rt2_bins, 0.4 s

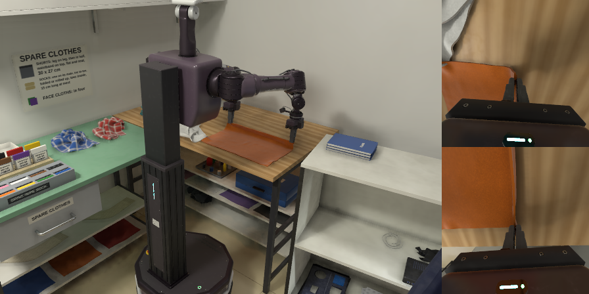R 577 -244 855, -9 -1 -100, 100 3 -9, 3. L 559 167 856, -9 0 -100, 99 3 -9, 5. Base. Camera -1022 -1108 1661, 69 58 -43, 66 -76 2

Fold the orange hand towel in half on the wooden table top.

0 127 128 130 128 127 128 255 127 128 130 128 126 128 240 128 128 128
